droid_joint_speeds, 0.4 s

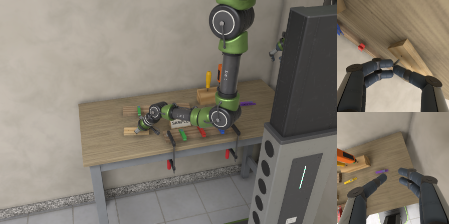R joints 20 -2 130 48 -99 92, 507 -271 306, 50 -5 -87, -21 -98 -6, 25, tips 0 -22 145, 12 20 146, -12 21 146. L joints 38 -7 86 -13 -41 -72, 486 471 41, 79 -3 -61, -33 82 -47, 0, tips 0 9 129, 12 -8 131, -12 -5 129. Torso joints 769. Base. Camera -956 724 1038, 82 -22 -53, -27 -96 -1

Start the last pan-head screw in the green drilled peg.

[0.00, 0.00, 0.00, 0.00, 0.00, 0.00, 0.80, 0.000, 0.000, 0.000, 0.000, 0.000, 0.000, 0.000, 0.000, 0.000, 0.01, -0.03, -0.04, 0.02, 0.14, 0.14, 1.00, 0.000, 0.000, 0.000, 0.000, 0.000, 0.000, 0.000, 0.000, 0.000, 0.000, 0.000, 0.000, 0.000]
